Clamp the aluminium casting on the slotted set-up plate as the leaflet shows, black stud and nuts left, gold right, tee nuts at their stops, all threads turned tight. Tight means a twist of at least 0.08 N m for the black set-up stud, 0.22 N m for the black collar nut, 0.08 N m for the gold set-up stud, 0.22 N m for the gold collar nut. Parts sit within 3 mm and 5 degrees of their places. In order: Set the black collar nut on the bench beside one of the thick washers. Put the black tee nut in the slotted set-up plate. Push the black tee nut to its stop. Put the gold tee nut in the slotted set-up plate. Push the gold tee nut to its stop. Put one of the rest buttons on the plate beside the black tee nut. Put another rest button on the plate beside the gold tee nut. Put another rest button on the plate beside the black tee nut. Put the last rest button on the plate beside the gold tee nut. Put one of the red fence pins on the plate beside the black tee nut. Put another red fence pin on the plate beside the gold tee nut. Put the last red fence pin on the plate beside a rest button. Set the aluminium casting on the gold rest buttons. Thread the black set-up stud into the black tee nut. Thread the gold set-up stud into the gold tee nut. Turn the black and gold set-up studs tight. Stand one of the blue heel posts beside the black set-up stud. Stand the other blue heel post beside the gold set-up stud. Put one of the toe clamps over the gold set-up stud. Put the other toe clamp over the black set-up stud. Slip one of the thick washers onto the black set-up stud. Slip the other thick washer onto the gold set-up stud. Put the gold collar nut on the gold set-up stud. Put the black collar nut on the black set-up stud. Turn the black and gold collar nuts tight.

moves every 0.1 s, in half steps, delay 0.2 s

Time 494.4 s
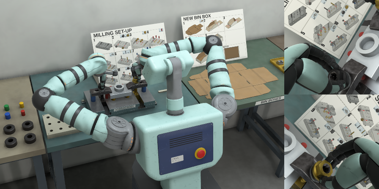C537 R504750615500600500471500596022t510521604i520555605m506555605e585692602 L464749599500600499494499400023t514479604i520445605m506442605e415714519

R498498500500604500500t506512497 L500500502500604498500
R498498500500584500500 L500500502502586498500
R498498500502560500500t505509498i499497499m500496498 L500500502500562498500t497491498i499502500m500506499
R500498500502532500500t502503500i500499500m500498500 L502498502500532498500t498497500i500501500m500502500
R500498502500506500500t500499500i500501500m501500500 L502498504500506500500t499501500i500499500m500499500
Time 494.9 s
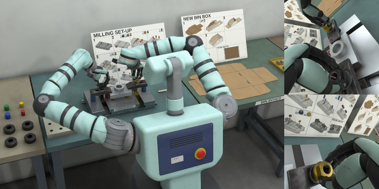C537 R504750615500600500560500580021t510521604i520555605m504555605e563689592 L463749599500600500416500445022t515479604i520446605m506443605e415723524

R500498502500478500500t500498500i500501500m500501500 L502500502500478500500t499501500m500498500
R500498502500454500500t500498500i500502500m500502500 L502500502500454500500t499502500i500498500m500497500
R502498500498426500500t501498500i500503500m500502500e555500528 L502498500498426500500t500502500i500498500m500497500
R504498498498404500500t501496500i500506500m500506500 L502498498498404500500t499504500i500495500m500495500
R504496498500396502500t502496500 L504496498500396500500t499504500i500493500
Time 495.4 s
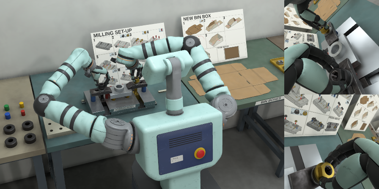C537 R504750615501600501557499582026t509518604i520556605m505557605e563688592 L463750600500600500418500443026t515481605i520444605m506441605e415723523

R502496498500394502500t503496500i500504500 L504496500502394500500t498504500i499493500
R502498498500394500500t503497500m501502500 L502496500502394500500t498502500i500497500
R502498500500394500500t502504501i500498501m501497500 L502496500500394500500t499495500i500503500m500503500
R502496500498394500500t500509501i500496501m501495500 L502496500500392500500t500493500i500510500m500505500e538450557
R502496498498398502500t500511500i500495500m500495500 L502496500500396502500i500505500m500505500
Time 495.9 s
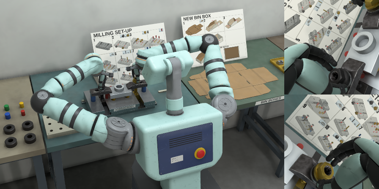C537 R504750615501600501466500594037t512513604i520563605m505563605e585691601 L463750599500600500499500400037t513486605i520436605m506436605e415714519

R502496500500416502500t500505500i500493500m500495500 L502494498500416502500t500500499i500504500m500506500
R502498500500440502500i500498499m500499499 L502496498500440502500t500501500i500499500m500503500
R500498500498468502500t499506498i500497499m500497498 L500498498500468500500t500494499i500502500m499502499
R500500500498494500500t499513497i499495499m500495498 L500498498500494500500t501490498i499504499m499503498
R500498498500520500500t500511497i500496499m500496499 L500498496500520500500t501490498
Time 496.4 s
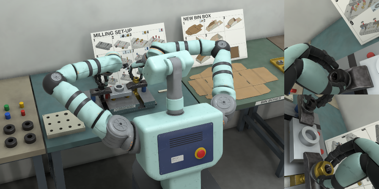C537 R504750615500600501408500538026t514519605i520557606m506558606e599702607 L463749600500600501574500432027t513482604i520443605m506443606e425701531

R500498498500544500500i499496499m500495499 L500498496500544500500t501490498i499504499m500505498
R500498498500574500500t502509498 L500498498498574500500t500492499
R500498498500596498500t502510498i499495499 L500498498498596500500t498492498m500506498
R500498498500604498500t503511498i499494499m499494499 L500500498500606500500t498490497i500503499m500507498
R500498498500608500500t503512497m499494498 L498500500502608498500t498489497i500504499
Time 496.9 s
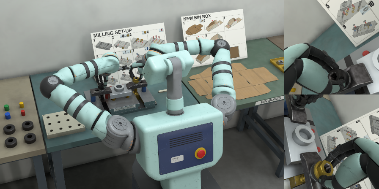C537 R504750615500600500422500563024t512521604i520557605m506558605e597698605 L463750600500600500552500414021t515478604i519446604m505442605e421706527

R500500500500608500500t503514496 L498500500502608498500
R500500500500608500500 L498500500500608500500t497489497
R500500500500608498500e407498468 L498500502500606500500
R500500500500604498500t504514497 L498500502500602498500
R500500500500584500500 L500498504502586498500
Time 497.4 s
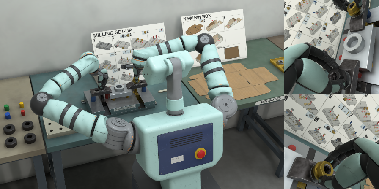C537 R504750615500600500511500599023t511521604i520556605m505557605e575688597 L464750599499600499456499410021t515478604i520446605m505442605e414718518

R502498502500560500500t503510498i499496499m500498500 L500498504502562498500t497492498i499503499m500506498
R502498500500532500500t501503499i500498499m500501500 L500498502500532500500t498497500i500501500m500502500
Rt500499500i501500500m500503501 Lt499500500i500499500m500499500
Rt501498500i500501500m500503500 L502500500t499501500i500499500m500498500
R502498498t501498500i500502500m500504500 Lt498502500i500498500m500497500
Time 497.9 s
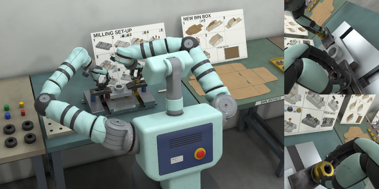C537 R504750615500600500570500571022t510521604i520556605m505555604e560690591 L463750599501600500410501457021t516478604i520446605m506442605e416724526

Rt501498500i500503500m500504500 Lt498502500i500497500m500497500
Rt501495500i500506500m500507501 L502498500t498504500i500495500m500496500
Rt502496500m500505501 Lt499504500i500494500
Lt499504500
Rt502500500m501501500 Li500499500
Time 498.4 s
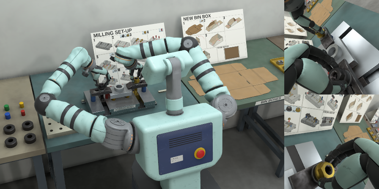C537 R504750615500600500571500571031t510517604i520560605m505561604e560690591 L463750599500600500410500457028t516482604i520443605m506439605e416724526

R504498498500488500500 L502496498500488500500t499500500i500499501
R504498498500466500500 L502496498500466500500t498499500i500498501
R502496500500440500500 L502496500500440500500t498499500
R502496500500414500500 L504496500500414500500i500498500
R504496500500400500500e582508539 L504496500500400500500t499500500
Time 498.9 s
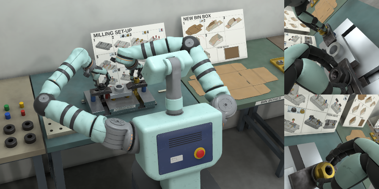C537 R504750615500600500562500579036t513515604i520563605m506564605e562689592 L463750599500600500415500447034t514485604i520438605m506437605e415723523

R504496500500396500500 L504496502500396500500
R502498500500394500500 L502496502500394500500
R502500500498394502500 L500496502500394500500
R502498500498394502500t500505500i500495500m500495500 L500496500500392500500t500498500i500505500m500505500
R502498500500394500500m500490500 L502496500500394502500t500500501
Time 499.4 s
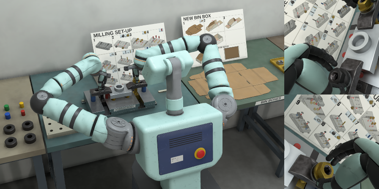C537 R504750615501600501475499597036t513515604i520563605m506564605e583691600 L463750599500600499490499401035t513485604i520436605m506436605e415714518

R502498500500406500500i500495500m500496500 L502496500500406502500t500500501i500505500m500505500
R502496502498430502500t500504500i500495500m500495500 L502496498500426502500t500501500i500505500m500505500
R502496500498456502500t500501500i500499500m500499500 L502496498500454502500t500498499i500501500m500501500
Rt500507499i499497499m500496499 Lt500492498i500502499m500502499
R500498498498508500500t500512497i499495498m499494497 L502498496500508500500t501490498i499502499m500503498
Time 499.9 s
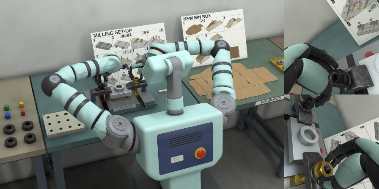C537 R504750615500600501409500542027t513519604i520558606m506558605e599702607 L463750600501600500571500429030t513485605i520442605m506442605e424703531

R500498498500532500500t499509498i499496499m499495498 L500498496500532500500
R500498498500560500500 L500498498500558500500t500492499i500502500m500505499
R502500498500586500500 L500498498500584500500t499491499i500502500
R502500498500602500500t500509498i500495499 L500498498500602500500t498491498i500503499m499506498
R500498500500606500500t501509498i499494499 L498500500500608500500t498489498i500504499m499507498
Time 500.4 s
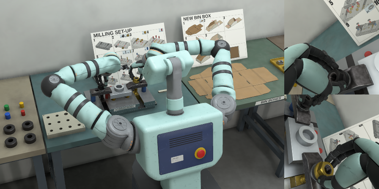C537 R504750615500600500417500556024t513520604i520557605m505556605e598699606 L463750600500600500559500419024t515481604i519445605m506442605e422706529

R500498502500606500500t501510498 L498500500500608500500t497488497m500508498
R502498502500608500500t502511498m500496499 L500498500500608498500
R504498500500608500500t502512497 L500498502500608498500
R504498500500606498500t502513497i499495499m500496499 L500500502500606500500
R504498500500594498500 L500500502502596500500e510528542
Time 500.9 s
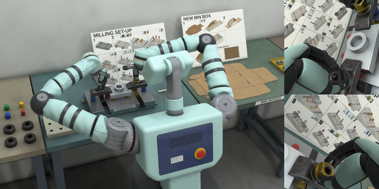C537 R504750615500600500501500600023t512520604i520556605m505555604e577689598 L463750599500600499465499406022t515479604i520446604m505443605e414717518

R504498500500572500500t502514497i499493499m500494499 L500500502500574498500
R504498500500544500500t501507498i500497499m500497499 L502500502500548498500t498494499i499502500m500504499
Rt500499500i500500499m500500499 L502500502500520500500t499500500i500501500m500501500
R502498500500490500500t500499500i500501500m500501500 L502498502500492500500t499501500i500499500m500499500
R502498500500466500500t500498500i500502500m500502500 L502498502500466500500t499502500i500498500m500498500
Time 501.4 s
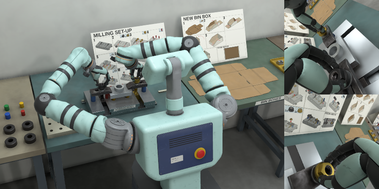C537 R504750615500600500570500572022t512521604i520556606m505555605e560689590 L463750599501600500410500456022t516479604i520446605m506443605e416723526

R502498500500440500500t500498500i500503500m500503500e543502524 L502498500500440502500t499502500i500498500m500497500
R504498498500414500500t500498500i500503500m500504500 L502498500500414502500t500502500i500498500m500496500
R504498498500398502500t500496500i500506500m500507501 L502498500500398500500t500504500i500496500m500496500
R504498498500394502500t500496500m500507501 L504496498500396498500
R502496500500394500500t500498500m500504500 L504496498500394498500m500498500
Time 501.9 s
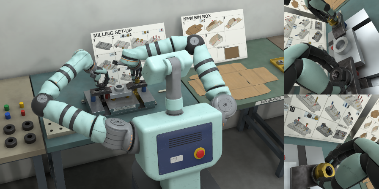C537 R504750615501600500535500594029t513517604i520559605m505558604e569688595 L463750600499600500436499423029t515483604i521443605m506440606e414720520

R502498500500394500500 L502496500500394500500i500498500m500498500
R502498498500392502500t500506500i500495500m501495500 L502496500502394502500t498495500i499504500m499506499
R502498498498392502500i500495500m501490500 L502496500500392502500t498494500m499506499
R502496500498406502500t500506500i500495500m500496500 L502496500500404500500m500505500
R502496502500428502500t500505500i500495500m500495500 L500496500500426502500t499501500i500504500m500504500
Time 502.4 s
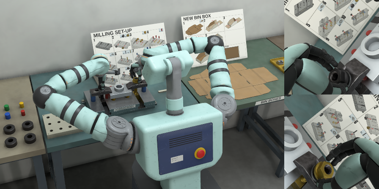C537 R504750615501600501439500580035t513515604i520563605m505563605e592695604 L463750600501600500529500404034t515485604i520440605m506438605e418710523

R500496498500454502500t500504500i500495500m500501500 L500496498500454502500t500497500i500501500m500501500
Rt500500499i499500500m500499500 Lt500493499i500501500m500502499
R500498498500508500500t500505499i499498499m500498499 L502498496500508500500t501491498i500502499m500503499
R502498498500532500500t501511497i499495498m500495498 L500498496500532500500t500490498i500503499m500504499
R500498496500560500500t501514497i500494498m500494498 L500498498500560500500i500504499m500505498
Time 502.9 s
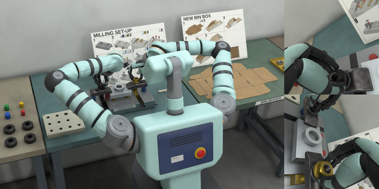C537 R504750615500600500406499534025t513520605i520557606m505558605e600703607 L463750600500600501576500435024t513481604i520445605m505443605e426701532

R500498498500586500500 L500498498498586500500t499491498m500506498
R500498498500602500500i499495499m499493498 L500500498500602500500t499490498i499503500m500507498
R500498498500608500500t503512497 L498500498500606498500t499488497i499504499m500508497e468544451
R500498500500608500500t504511497 L498498498500608498500
R500498500500608500500t505512497i499495499 L498500500502608498500t498487497m500509497
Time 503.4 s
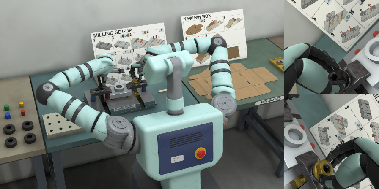C537 R504750615500600500443500582021t511523604i520556605m505557605e591694603 L464750600500600499525500403021t514479604i520447605m505443605e417711523

R498498500502608498500 L498500502502606500500
R498498500502608498500 L498500502500606500500
R498498500502596500500 L498500502500596498500
R500498500500574500500 L498500504502574498500
R500498500500546500500t503506499i500498500m500497499 L500500502502548500500t498494499i500502500m500504499
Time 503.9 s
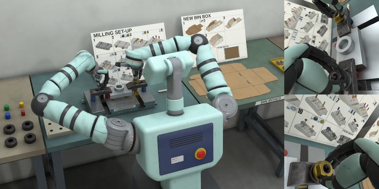C537 R505750615500600500540500592021t510522604i520556605m505556605e568688594 L464750599499600499431499427021t515479604i520447605m506443605e414720520

R500498500500520500500t501500500i500499500m500499500 L500500502500520500500t499500500i500501500m499500500
Rt500499500i500501500m500501500 L500500500t499501500i500499500m500499500
Rt501498500i500502500m500502500 Lt498502500i500498500m500498500
R500498498t501498500i500502500m500503500 Lt498503500i500497500m500497500
Rt501497500i500503500m500503500 L502498500t498503500i500497500m500496500
